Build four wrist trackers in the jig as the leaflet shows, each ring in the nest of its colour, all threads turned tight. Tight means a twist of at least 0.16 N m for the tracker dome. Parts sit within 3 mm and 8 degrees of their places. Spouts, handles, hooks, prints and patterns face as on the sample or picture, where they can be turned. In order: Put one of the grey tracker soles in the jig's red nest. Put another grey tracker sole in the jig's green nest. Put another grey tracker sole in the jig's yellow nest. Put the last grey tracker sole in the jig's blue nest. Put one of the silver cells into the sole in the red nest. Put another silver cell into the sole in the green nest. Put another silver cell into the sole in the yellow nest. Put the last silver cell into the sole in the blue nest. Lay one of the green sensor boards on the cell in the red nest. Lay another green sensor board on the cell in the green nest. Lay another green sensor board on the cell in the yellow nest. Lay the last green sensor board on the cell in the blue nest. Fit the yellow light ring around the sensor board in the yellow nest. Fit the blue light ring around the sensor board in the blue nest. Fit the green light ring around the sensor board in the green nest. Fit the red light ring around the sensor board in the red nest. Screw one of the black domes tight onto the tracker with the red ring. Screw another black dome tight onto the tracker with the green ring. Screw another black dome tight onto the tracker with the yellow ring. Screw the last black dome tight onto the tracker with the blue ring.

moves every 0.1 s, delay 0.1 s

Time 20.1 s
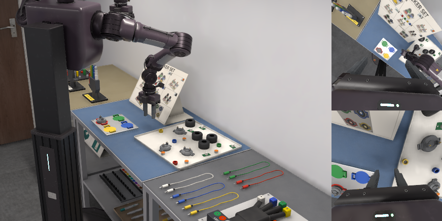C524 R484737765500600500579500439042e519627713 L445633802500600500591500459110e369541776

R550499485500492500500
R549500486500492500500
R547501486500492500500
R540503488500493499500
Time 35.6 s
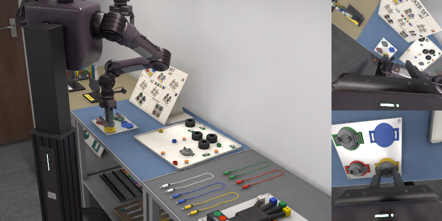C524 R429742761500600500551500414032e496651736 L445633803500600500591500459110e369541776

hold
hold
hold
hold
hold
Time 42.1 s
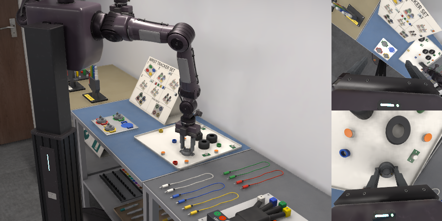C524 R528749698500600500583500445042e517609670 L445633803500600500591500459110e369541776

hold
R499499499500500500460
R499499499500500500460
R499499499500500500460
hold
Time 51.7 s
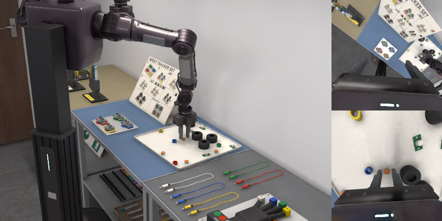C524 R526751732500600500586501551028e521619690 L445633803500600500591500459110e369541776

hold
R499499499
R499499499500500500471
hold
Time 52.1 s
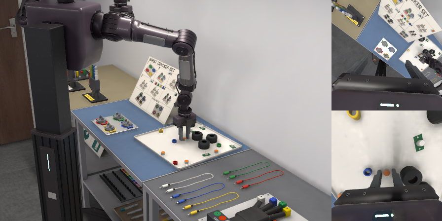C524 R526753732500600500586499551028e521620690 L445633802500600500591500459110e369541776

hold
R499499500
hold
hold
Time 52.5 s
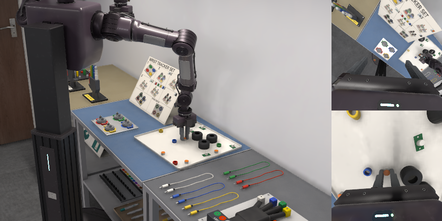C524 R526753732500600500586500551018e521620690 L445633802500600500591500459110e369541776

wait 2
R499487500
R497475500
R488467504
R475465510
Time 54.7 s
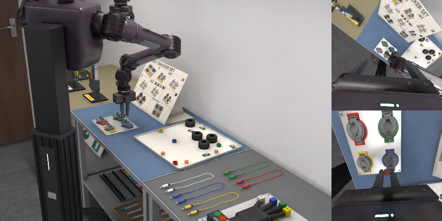C524 R446737769500600500586500551018e506636737 L445633803500600500591500459110e369541776

R451500522
R452500522
R458502519500499500500
R467505514
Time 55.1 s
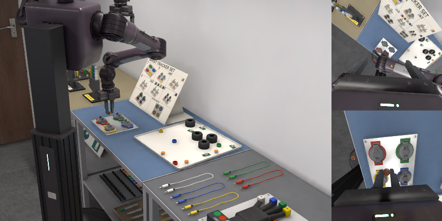C524 R423737780500600500586500551018e484643754 L445633803500600500591500459110e369541776

R480507508
R490507504
R497504501
hold
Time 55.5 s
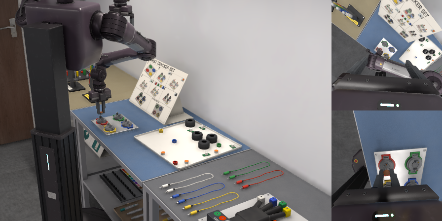C524 R415740784500600500586500551018e478645757 L445633803500600500591500459110e369541776

hold
hold
hold
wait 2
R500505499
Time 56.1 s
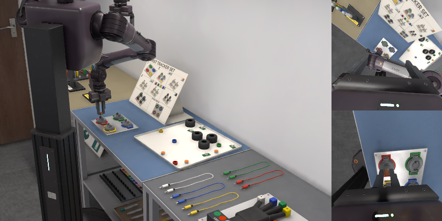C524 R415740784500600500586500551018e478645757 L445633803500600500591500459110e369541776

R500511498
R500513498
R500512499
R499509500
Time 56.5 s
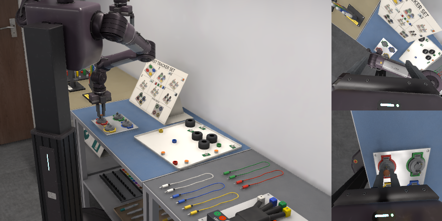C524 R415744784500600500586500551018e478646756 L445633803500600500591500459110e369541776

R499506500
R499503499
hold
hold
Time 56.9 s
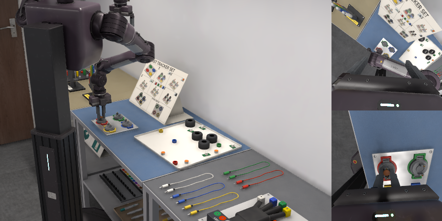C524 R415747784500600500586500551018e477647756 L445632802500600500591500459110e369541776

hold
R500502499500500500510
R500502499500500500509
hold
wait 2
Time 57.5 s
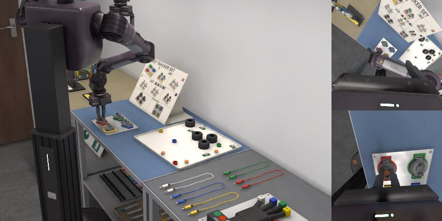C524 R415747784500600500586500552022e477647756 L445633803500600500591500459110e369541776

hold
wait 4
R500500499
hold
hold
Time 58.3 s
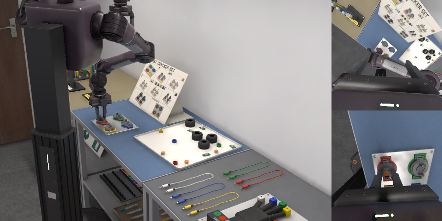C524 R415748784500600500586500551027e477648756 L445633803500600500591500459110e369541776

R500499499
hold
R500498499
R499494500
R499489500
R499491499
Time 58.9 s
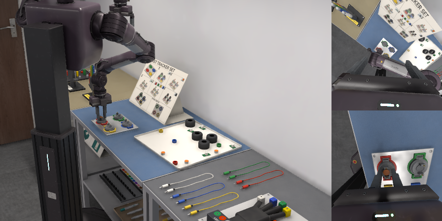C524 R415747784500600500586500551027e477647756 L445633803500600500591500459110e369541776

R499496499
hold
hold
R500499500500500500473
hold
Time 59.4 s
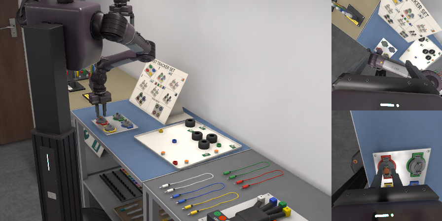C524 R415744784500600500586500551027e478646756 L445633803500600500591500459110e369541776

hold
hold
hold
hold
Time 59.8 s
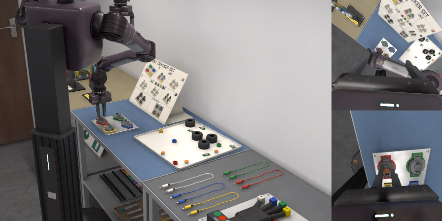C524 R415744784500600500586500551007e478646756 L445633803500600500591500459110e369541776

hold
hold
R499500499
R499503499
R499506499
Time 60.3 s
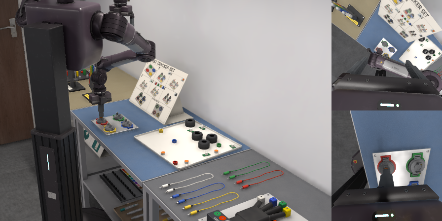C524 R415744784500600500586500551000e478646756 L445633803500600500591500459110e369541776

R500508499
R500511499
R499514499
R499515499
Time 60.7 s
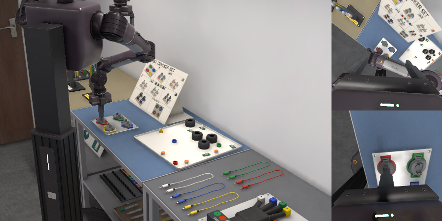C524 R415745784500600501586500552000e477647756 L445632802500600500591500459110e369541776

R499516499
hold
R499511499
R499506499
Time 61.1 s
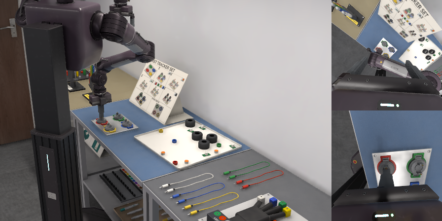C524 R415745784500600500586500552000e477647756 L445633802500600500591500459110e370541776

R499500499
R499495499
R499494499
hold
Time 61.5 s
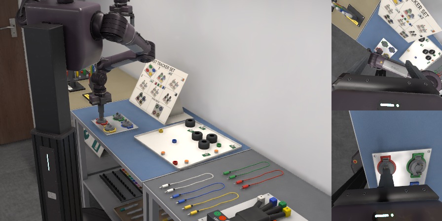C524 R415745784500600500586500551000e478647756 L445633803500600500591500459110e369542776

hold
hold
R501493499500501500500
R504487496500502500529
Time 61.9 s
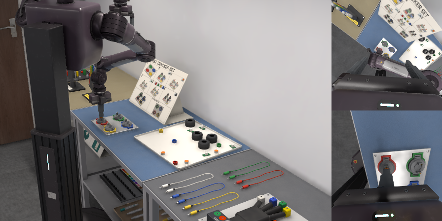C524 R415744784500600500586500551000e478646756 L445632802500600500591500459110e369541776

R515484487500507500500
R529485477500512500500
R537490471500516500500
R541496467500517500500
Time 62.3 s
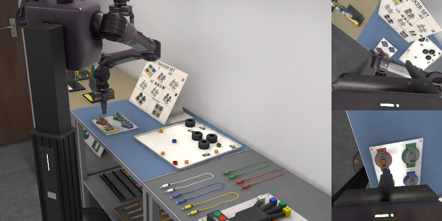C524 R422738779500600500591500542000e487644752 L445633803500600500591500459110e369541776

R542499466500518500500
R542500467500518500500
R540500467500518500500
R539500465499518500500
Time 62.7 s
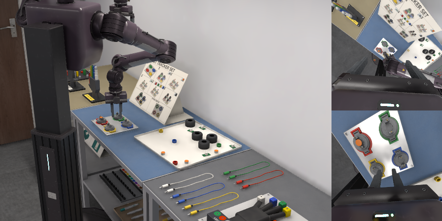C524 R441737764500600501599500516029e504642735 L445633802500600500591500459110e369541776

R539500464499518500500
R538500463500518499500e523479451
R536500462500518499500
R535500462500518500500
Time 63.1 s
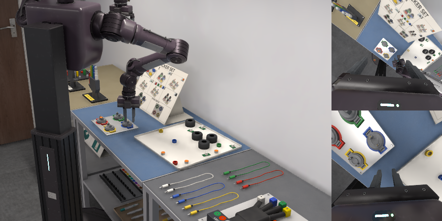C524 R458737749500600500599500489029e516634713 L445632802500600500591500459110e369541776

R534500460500518500500
R533499459500518500500
R532499458500518500500
R531500457500518500500
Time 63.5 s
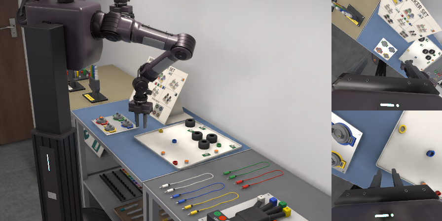C524 R474737732500600500592500462029e520623690 L445633802500600500591500459110e369541776

R530500456500518500500
R529499456500518500500
R528500456500518499500
R527501458500517499500
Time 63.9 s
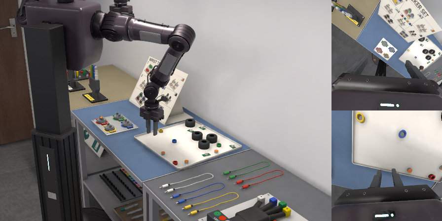C524 R490737710500600500576500435029e516607668 L445633802500600500591500459110e369541776

R523504463500515500500
R518506471500512500500
R511507482500507500500
R505507492500503500500
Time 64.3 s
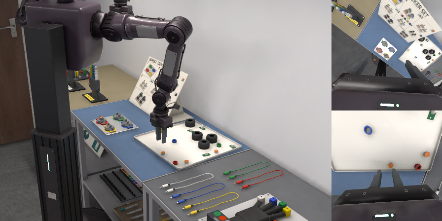C524 R499739697500600500562500422029e514602664 L445632802500600500591500459110e369541776

R500505498
hold
hold
R499499499
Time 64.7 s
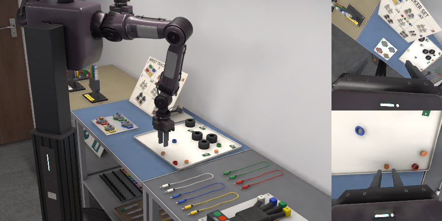C524 R500741695500600500560500420029e514602665 L445633803500600500591500459110e369541776

hold
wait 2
R498499500
hold
hold
